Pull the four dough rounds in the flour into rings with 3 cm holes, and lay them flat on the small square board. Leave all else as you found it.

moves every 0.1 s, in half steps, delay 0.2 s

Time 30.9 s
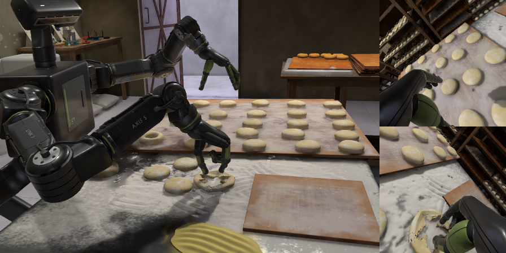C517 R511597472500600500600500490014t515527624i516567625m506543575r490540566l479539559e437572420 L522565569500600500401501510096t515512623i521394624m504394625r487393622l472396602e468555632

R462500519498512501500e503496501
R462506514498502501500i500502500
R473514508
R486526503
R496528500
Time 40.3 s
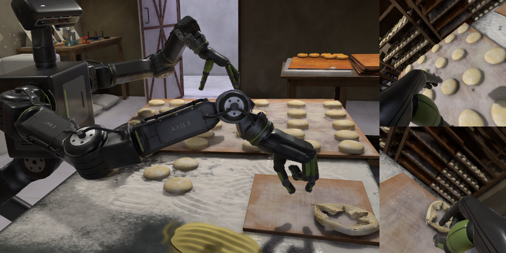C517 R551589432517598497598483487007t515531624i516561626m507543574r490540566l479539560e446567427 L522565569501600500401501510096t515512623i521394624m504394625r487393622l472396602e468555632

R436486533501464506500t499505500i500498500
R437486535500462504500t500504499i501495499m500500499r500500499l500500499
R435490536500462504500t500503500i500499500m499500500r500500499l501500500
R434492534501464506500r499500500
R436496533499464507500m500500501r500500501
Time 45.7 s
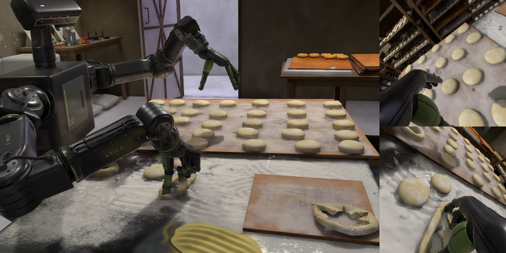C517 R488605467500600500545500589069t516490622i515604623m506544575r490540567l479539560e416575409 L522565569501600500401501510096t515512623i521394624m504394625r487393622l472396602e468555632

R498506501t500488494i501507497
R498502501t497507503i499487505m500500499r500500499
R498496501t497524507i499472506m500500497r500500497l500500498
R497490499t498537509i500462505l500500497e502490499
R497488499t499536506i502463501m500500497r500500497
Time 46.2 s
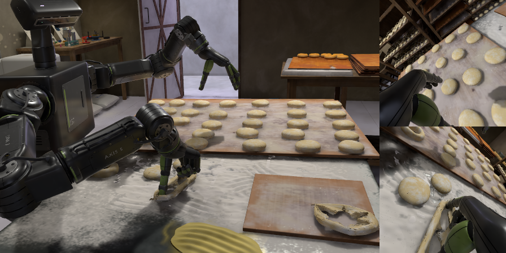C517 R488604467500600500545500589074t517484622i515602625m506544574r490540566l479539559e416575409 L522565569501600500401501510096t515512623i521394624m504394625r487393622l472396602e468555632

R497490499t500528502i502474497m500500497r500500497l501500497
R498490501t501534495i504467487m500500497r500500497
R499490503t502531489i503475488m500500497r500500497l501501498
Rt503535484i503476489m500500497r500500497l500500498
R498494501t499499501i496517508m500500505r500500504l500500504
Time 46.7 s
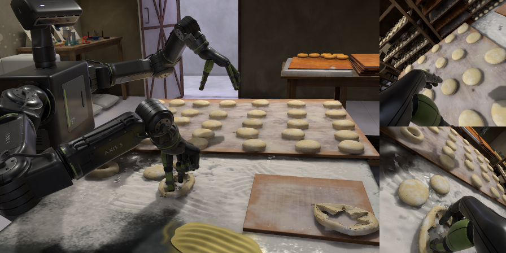C517 R488602466500600500545500589000t516536624i519548617m506544569r490540561l479540555e417573409 L522566569500600500401500510096t515512623i521394624m504394625r487393622l472396602e468555632

Rt499494503i497510509r500500506
Rt499496503i497513507
Rt500500501i500500502l500500502
R498492501t501512497i502490497r500501500l500499500
R497476504t500502500i500498500l500500501
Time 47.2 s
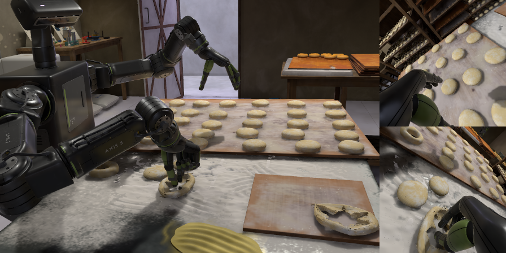C517 R488601466500600500545500589003t515534624i516559626m506544574r490540566l479539559e417573409 L522565569501600500401501510096t515512623i521394624m504394625r487393622l472396602e468555632

R497470504
R498482501
R498494501
hold
hold
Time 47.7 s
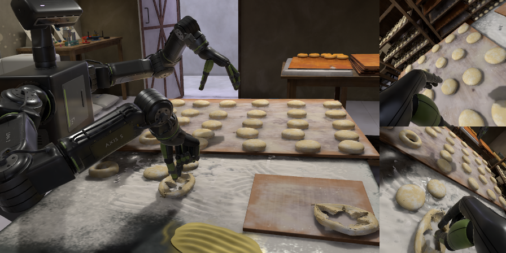C517 R488597466500600500545500589000t515537624i516557626m506544574r491541566l479539560e418572409 L522565569501600500401501510096t515512623i521394624m504394625r487393622l472396602e468555632

R498498501500542500500
R498498501500582500500
R497498502500596500500
R498498501500598500500
R499496503501600497500
R499498503501602497500
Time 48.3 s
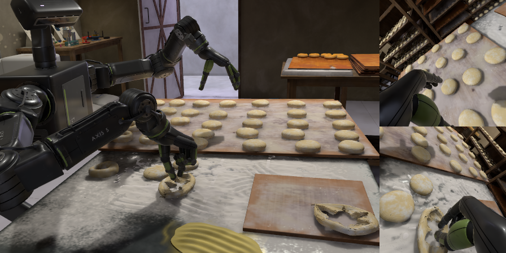C517 R488597466499600500591501541000t515537624i516557626m506544574r491541566l479539560e412570407 L522565569501600500401501510096t515512623i521394624m504394625r487393622l472396602e468555632

R499498503500602500500
R499498503501600502500
R499508503500568500500
R498524501498528501500
R496528500498506501500
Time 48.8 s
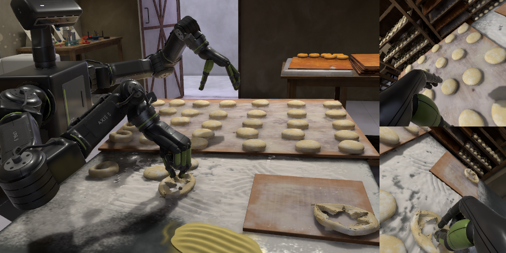C517 R488597467500600501592500461000t515537624i516557626m506544574r491541566l479539560e428574414 L522566569500600500401500510096t515512623i521394624m504394625r487393622l472396602e468555632

R496526500t500497500i500503500e494504497
R497520499t500484500i499515500
R498514501t500473499i499525499
R498512501t500470499i499528499
Rt501473498i500524498
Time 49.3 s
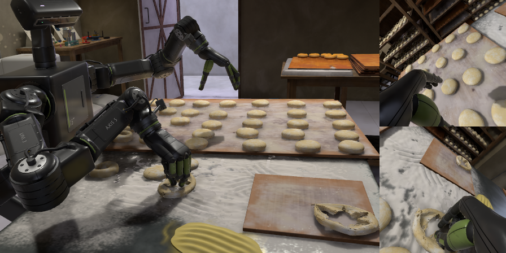C517 R488603467501600500589499455011t515529624i516566625m506544574r491541566l479539560e427575414 L522565569501600500401501510096t515512623i521394624m504394625r487393622l472396602e468555632

Rt501479499i500516499
Rt501484500
Rt500503502i500492502l500500499
Rt500514501i500483501m500500497r499500497l500500497
R496500500t501519500i501480500
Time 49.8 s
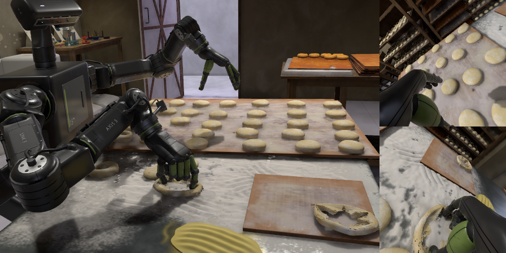C517 R488604467501600500589500455044t515507623i515587624m506544574r491541566l479539560e427575414 L522566569501600500401501510096t515512623i521394624m504394625r487393622l472396602e468555632

R496494500m500500497l501500497
R498492501t501513499i501489498m500500497r500500497l501501498
R500492500t501511498i501491498m500500497l501501498
R500490500t500510498i500492498m500500497r500500497l500500498
R497488499t499498502i498504502m500500505r500500505l500499504
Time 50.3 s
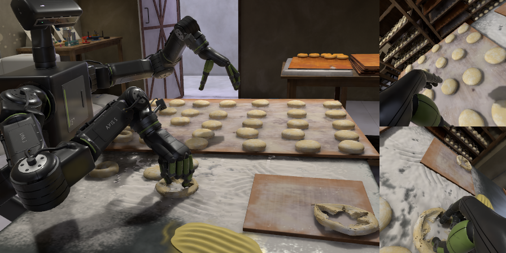C517 R488602467500600500589500455010t516528623i517563623m507544569r490541561l479540556e427575414 L522566569500600500401500510096t515512623i521394624m504394625r487393622l472396602e468555632

Rt499497502i499503502r500500505l500499504
Rt499493502i499507502r500500505
Rt500497501
R498490501
R498474501
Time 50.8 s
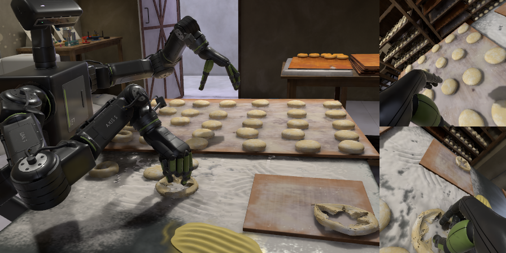C517 R488601466500600500589500455014t515527624i515566625m507544574r490540566l479539559e427574414 L522565569501600500401501510096t515512623i521394624m504394625r487393622l472396602e468555632

R498472501
R498484501
hold
hold
R480496509t500494500i500506501e498488497
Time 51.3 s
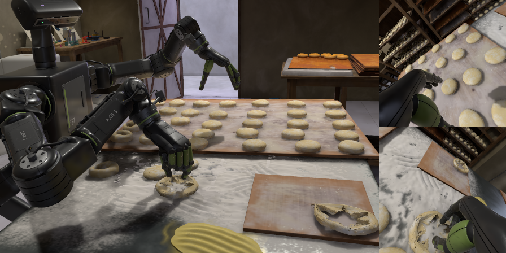C517 R488597466500600500589500455015t515526625i515567625m507544574r490540566l479539559e429573414 L522565569501600500401501510096t515512623i521394624m504394625r487393622l472396602e468555632

R459498516t500492500i500508501e493480492
R457502517i500507500e491488491
R467510514e492492493
R483522510e495492496
R493530504e492502493
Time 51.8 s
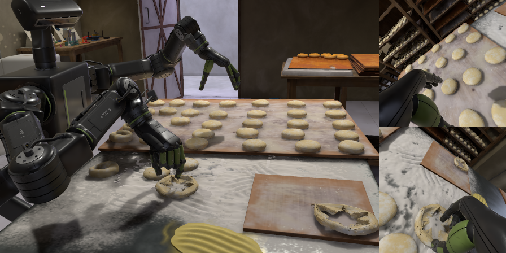C517 R481597469500600500589500455026t515519625i515575626m507544574r490540566l479539559e427569413 L522565569501600500401501510096t515512623i521394624m504394625r487393622l472396602e468555632

R498526501e494506497
R498518501
R498508501
hold
hold
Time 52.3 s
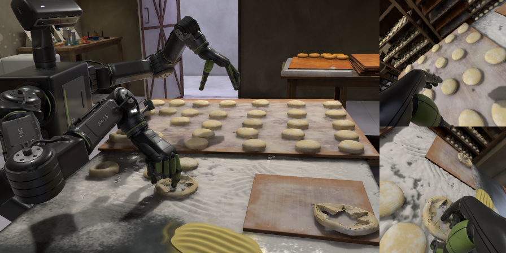C517 R479604470500600500589500455027t515518625i515575625m507544574r490540566l479539559e426570412 L522565569501600500401501510096t515512623i521394624m504394625r487393622l472396602e468555632

Rt500507500i500496500
hold
hold
Rt500507499i499496500
Ri499496500
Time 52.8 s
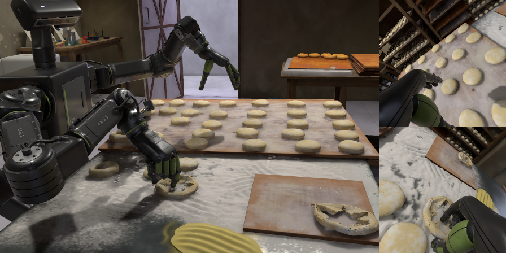C517 R479604470500600500589500455021t515522625i515572625m507544574r490540566l479539559e426570412 L522565569501600500401501510096t515512623i521394624m504394625r487393622l472396602e468555632

Rt500506500i500496500
Ri500495500
Rt500504500i500495500
Rt500505500i500495500
Rt500506500i501494500
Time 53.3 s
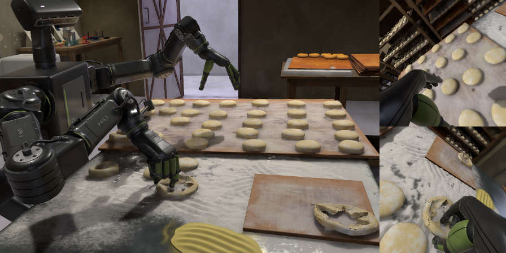C517 R479604470500600500589500455014t515527625i515567626m507544574r490540566l479539559e426570412 L522565569501600500401501510096t515512623i521394624m504394625r487393622l472396602e468555632

Ri501493500
Rt500508499i501493499
Rt500509499i501492499
Ri501492499
Rt501508499
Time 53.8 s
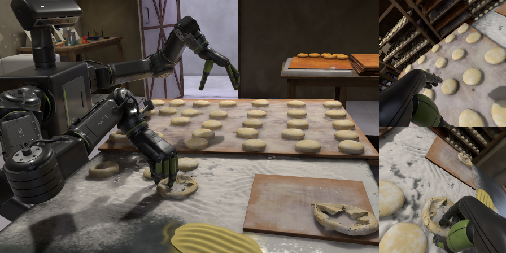C517 R479604470500600500589500455009t515530625i515563626m507544574r490540566l479539559e426570412 L522565569501600500401501510096t515512623i521394624m504394625r487393622l472396602e468555632

Rt501507498i501495498
Rt501510498i501492498m500500498r500500498l500500499
Rm500500497r500500497l500500498
hold
Rm500500497r500500497l501500497
Rm500500497r500501498l501501498
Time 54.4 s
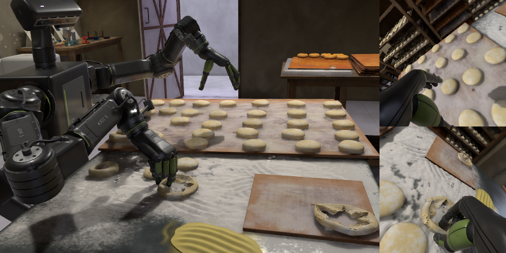C517 R479604470500600500589500455004t515533625i515560626m507544571r490540563l478539557e426570412 L522565569501600500401501510096t515512623i521394624m504394625r487393622l472396602e468555632

R497500499i501493498r500501498
R499474498
R505444497
R518422495498498497500
R532414491498496492500e515452506
R550418486496494489500t500507498l500500499e512452505
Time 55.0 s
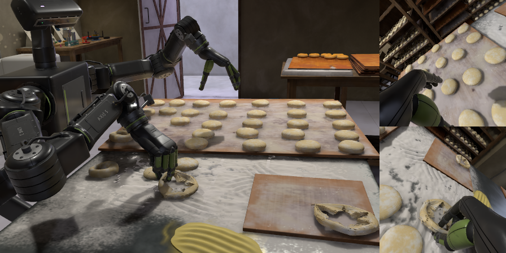C517 R482594469501600499590499456002t515535625i516559626m507544569r490541561l479540555e428566413 L522566569500600500401500510096t515512623i521394624m504394625r487393622l472396602e468555632

R565428482493494488500e518464508
R577442482495494487500
R583454484495494487500
R588462485495496487500
R591470486495496487500
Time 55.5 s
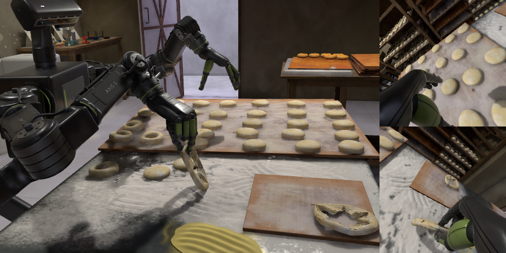C517 R498577465510599496591489460001t514536625i516559626m507544569r490541561l479540555e433558415 L522566569500600500401500510096t515512623i521394624m504394625r487393622l472396602e468555632

R592478485494494485500
R593482487494494485500
R593488487496494484500
R596490488496494484500
R596494488496494484500
